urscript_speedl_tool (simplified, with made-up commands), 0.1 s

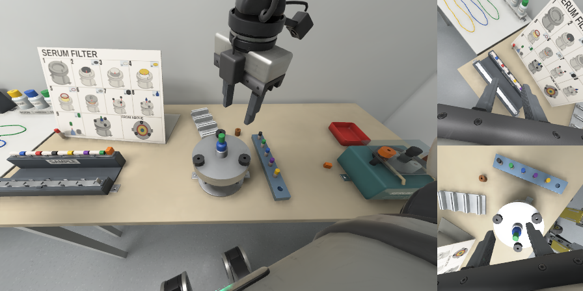R 41 164 265, -4 99 16, 63 15 -76, 55. L -446 69 195, -32 82 47, 76 -8 65, 40. Base. Head -22 46. Camera 384, 0 72 70, 100 0 0

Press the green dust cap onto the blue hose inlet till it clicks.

right: speedl(in_tool([0.232, -0.006, -0.123, 0.88, 0.41, 0.00]), a=5)
right: rq_move(103)
left: speedl(in_tool([0.000, 0.000, 0.000, 0.00, 0.00, 0.00]), a=5)
left: rq_move(162)
set_base([0.000, 0.000, 0.00])
set_head([0.00, 0.00])
